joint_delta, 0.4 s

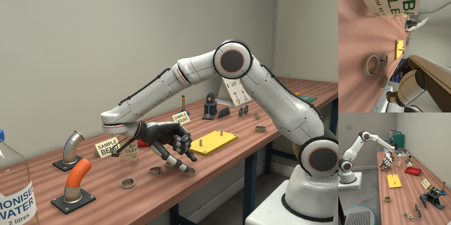R joints -30 37 87 -86 144 30, 442 117 45, -76 -24 -60, 30 -95 0, 34, tips 21 29 177, 21 105 178, 9 62 105, -14 57 94, -31 55 85. Torso joints 506. Base. Camera -172 864 525, 65 -70 -29, -74 -67 -4

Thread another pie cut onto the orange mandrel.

R502513503532464534501t500500500i500500500m500500500r499500499l501501499 B500500500
